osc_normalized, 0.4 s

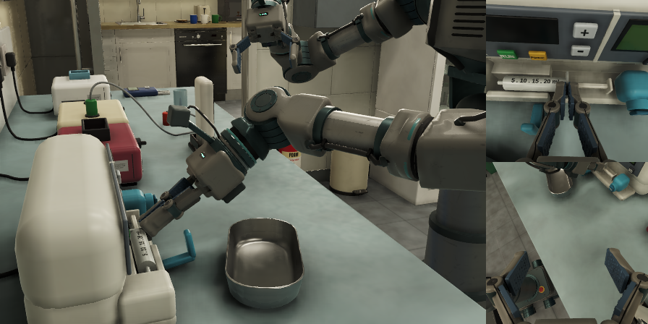R 429 -70 1096, 18 71 -68, 92 -36 -13, 96. L 649 221 934, 79 10 -60, 13 -99 1, 3. Base. Camera 640 830 1225, -18 -93 -33, -98 19 0

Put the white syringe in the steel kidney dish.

[0.000, 0.000, 0.000, 0.000, 0.000, 0.000, -1.00, -0.182, 0.027, 0.278, -0.001, 0.002, -0.062, 1.00, 0.000, 0.000, 0.000]
